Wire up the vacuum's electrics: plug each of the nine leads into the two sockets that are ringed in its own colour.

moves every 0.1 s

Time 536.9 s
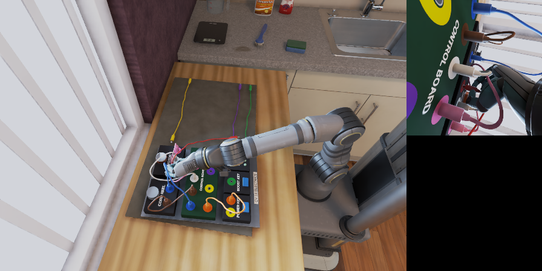C552 R474664347442561554426489433001t513529590i515547592m505538553e596627357

R499507502
R499508502
R499508502
R499509501
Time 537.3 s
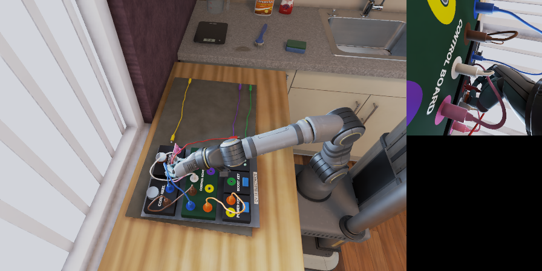C552 R474664347441560554427489433001t513530590i515548592m505538553e596627357

R499510501
R499511501
R499510502
hold
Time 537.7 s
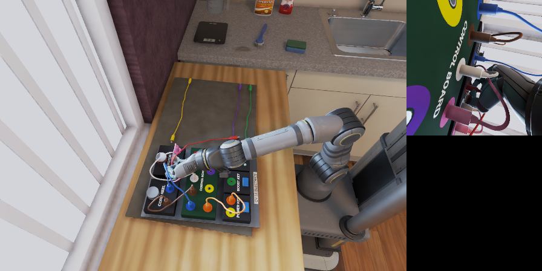C552 R474666347441560554427489433000t512530590i515548592m505538553e596627357

hold
R499504501i505478483
R499501501t505519489i504481486m500500501
Rt504508496i502493494m500499505
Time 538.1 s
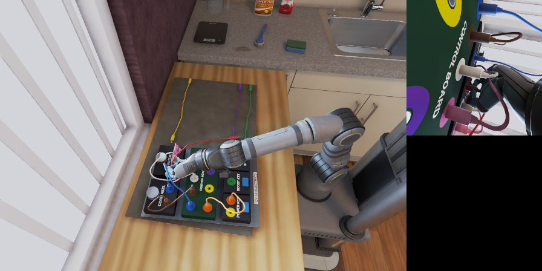C552 R474666347442561554426489433000t512530590i515548592m505538553e596627357

R500500501t503497500i500505498m500499507
R501497500t502493501i499508499m500500506
R502493498t502492502i498509500m500500505
R503486497t501493501m500500504
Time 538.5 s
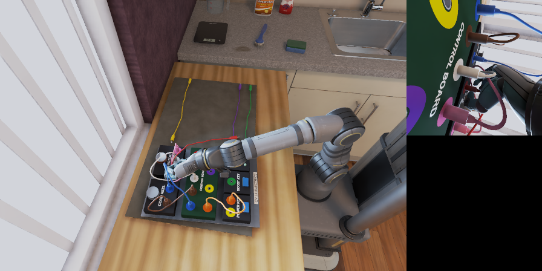C552 R475664347442561554426489433010t514523591i515556591m505537561e596627357

R504482496t500498500i499502501
R505480496
R506479496i500499500
R505482496t500501500i500499500
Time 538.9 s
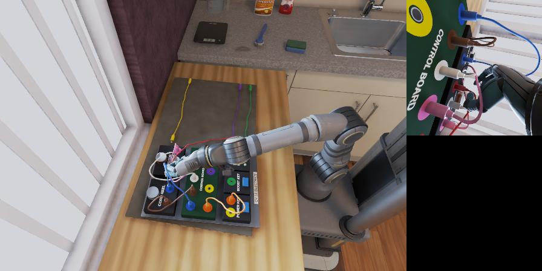C552 R476658345442561554426489433012t514522591i514557592m505537563e597627358

R504486497
hold
R501496500
hold
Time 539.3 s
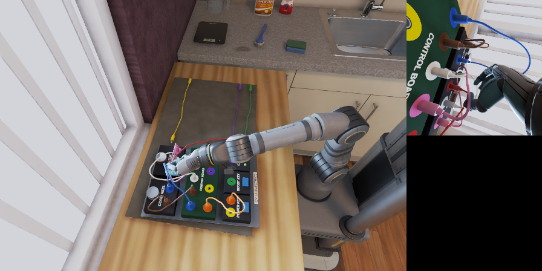C552 R477655345442561554426489433011t514523591i514556592m505537563e598626358

hold
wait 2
R500497501e500497501
R500493501e500492501
R500486501e500486500
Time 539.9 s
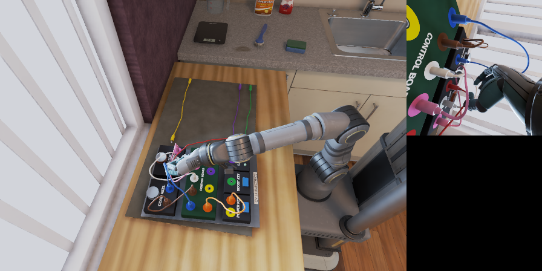C552 R477654344442561554426489433011t514523591i514556592m505537563e598626358

R499480501e500480500
R499474501e500476500
R499468501e500473500
R500467501e500472500
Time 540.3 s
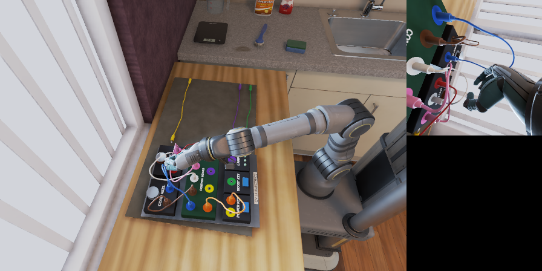C552 R477647344442561554426489433011t514523591i514556592m505537563e598619358

R500468501e500472500
R500470501e500472500
R500471501e500472500
R500473501e500472500
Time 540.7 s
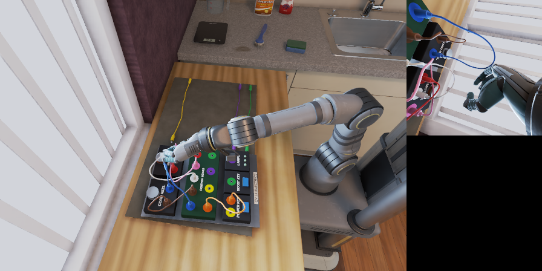C552 R477636344442561554426489433011t514523591i514556592m505537563e598609358

R500473501e500472500
R499473501e500472500
R499471501e500472500
R499472501e500472500
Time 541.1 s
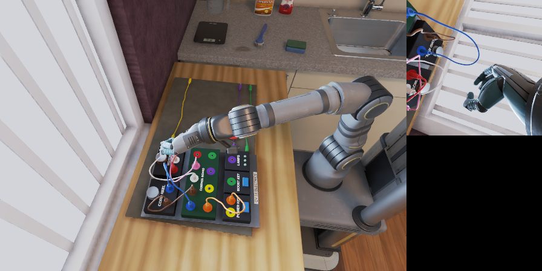C552 R477627344442561554426489433011t514523591i514556592m505537563e598600358

R500472501e500472500
R500473501e501472500
R500473501e501472500
R500472501e500472500
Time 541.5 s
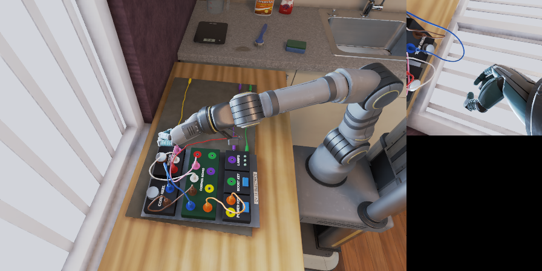C552 R477618345442561554426489433011t514523591i514556592m505537563e598591358

R500472501e500472500
R500471500e500472500
R500472501e500472500
R500472501e500472500
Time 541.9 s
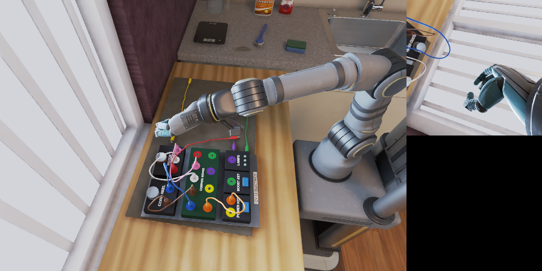C552 R477609344442561554426489433011t514523591i514556592m505537563e598582358

R499474501e500472500
R499478501e500472500
R499484501e500478500
R500490501e500486500
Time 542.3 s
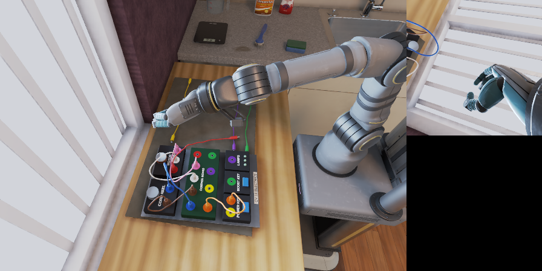C552 R477601344442561554426489433011t514523591i514556592m505537563e598573358

hold
hold
hold
R504505506499498496500
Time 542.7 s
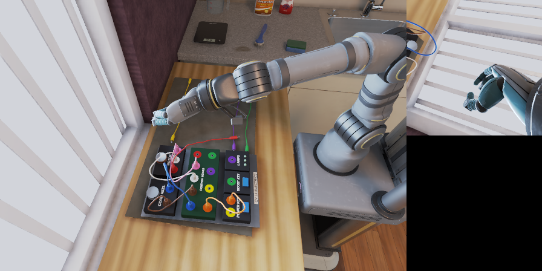C552 R477600344442561554426489433011t514523591i514556592m505537563e598571358

R509511512497496492500
R516519520495494487500
R521524525493492483500
R524527528492490480500
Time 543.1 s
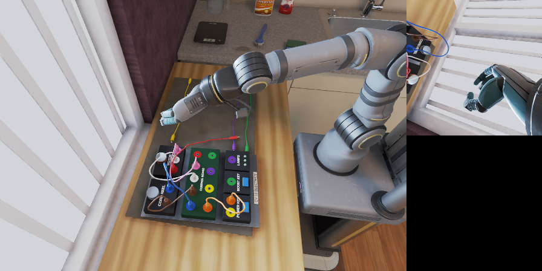C552 R482606349447570549429495430011t514523591i514556592m505537563e601571360

R525529529492489479500
R525529528492489478500
R525530528491489478500
R525530528491489478500
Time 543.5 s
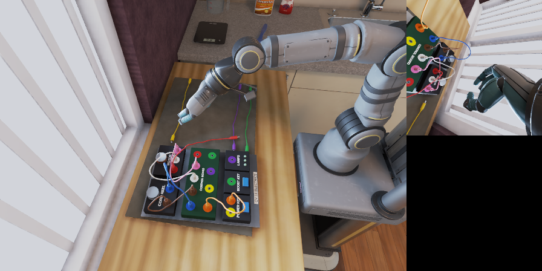C552 R491616358461585536438505422011t514523591i514556592m505537563e601571363

R525531528491490479500
R524532527491490479500
R523533525492490479500
R521532523492490478500
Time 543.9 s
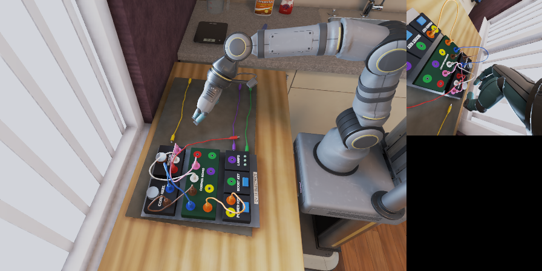C552 R499627367479595523449510414011t514523591i514556592m505537563e596572365

R519531520492490478500
R516529519492490478500
R515529517492490478500
R515530516492490478500
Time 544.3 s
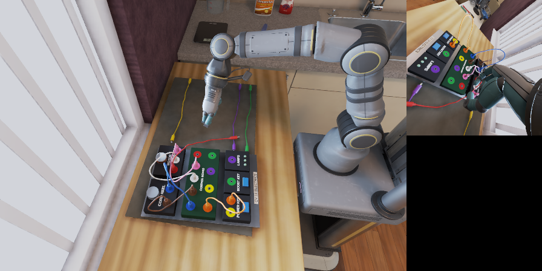C552 R506638372501599513462513408011t514523591i514556592m505537563e586576368

R515531515492490478500
R514531514492490478500
R514531514492490478500
R514532513492490479500
